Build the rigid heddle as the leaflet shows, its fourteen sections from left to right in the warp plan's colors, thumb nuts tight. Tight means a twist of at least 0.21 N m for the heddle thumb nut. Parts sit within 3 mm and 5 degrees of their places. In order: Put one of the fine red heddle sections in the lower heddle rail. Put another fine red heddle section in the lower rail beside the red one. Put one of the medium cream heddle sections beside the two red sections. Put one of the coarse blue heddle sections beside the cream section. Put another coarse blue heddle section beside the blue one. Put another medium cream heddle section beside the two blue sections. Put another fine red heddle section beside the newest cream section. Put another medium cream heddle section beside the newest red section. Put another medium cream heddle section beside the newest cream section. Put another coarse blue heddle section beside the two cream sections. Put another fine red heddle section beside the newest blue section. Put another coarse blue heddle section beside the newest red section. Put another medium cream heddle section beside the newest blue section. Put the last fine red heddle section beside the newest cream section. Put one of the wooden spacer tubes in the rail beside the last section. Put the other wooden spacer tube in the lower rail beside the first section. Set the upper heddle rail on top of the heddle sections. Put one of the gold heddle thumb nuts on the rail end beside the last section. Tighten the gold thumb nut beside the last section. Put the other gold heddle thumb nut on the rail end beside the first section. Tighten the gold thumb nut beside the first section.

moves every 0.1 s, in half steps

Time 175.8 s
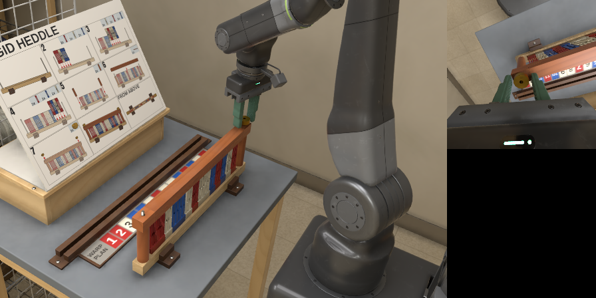C535 R527656509500600500429500430036e557535448

R501498498500396500500
R501500498500396500500
R501500498500394500500
R501500498500394500500
R500498500500396500500
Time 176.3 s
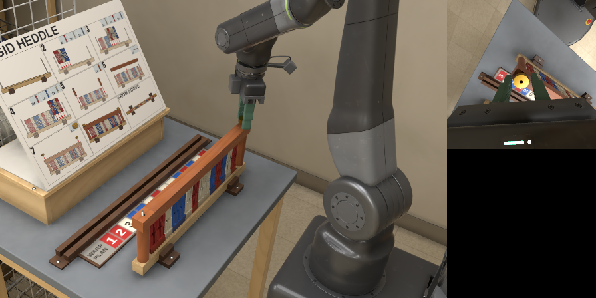C535 R527656509500600500527500404036e557535448

R500498500502396501500
R501500498502396501500
R501500498500394500500
R501498498500394500500
R501498498500396500500
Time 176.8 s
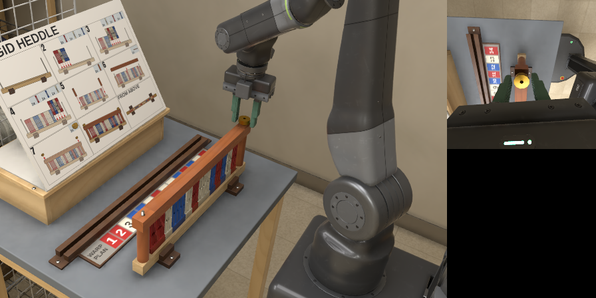C535 R527656509500600500595500469036e558535448

R501498498500396500500
R501500498500402500464
R500500500502432501500
R501500498502468501500
R501498498500490500500
